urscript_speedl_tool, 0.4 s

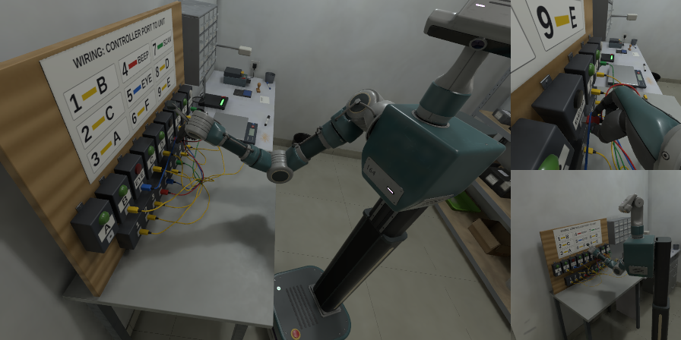R -215 557 785, -57 81 12, 19 -2 98, 3, tips 10 34 123, 16 58 125, 7 45 63, -10 43 56, -21 41 51. Base. Camera 1562, 10 65 76, 99 -15 0

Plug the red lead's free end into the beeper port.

speedl(in_tool([0.003, -0.002, 0.004, 0.00, 0.00, 0.00]), a=5)
rq_move(255)
set_thumb([0.000, 0.000, 0.000])
set_index([0.000, 0.000, 0.000])
set_middle([0.000, 0.000, 0.000])
set_ring([0.000, 0.000, 0.000])
set_little([0.000, 0.000, 0.000])
set_base([0.000, 0.000, 0.000])
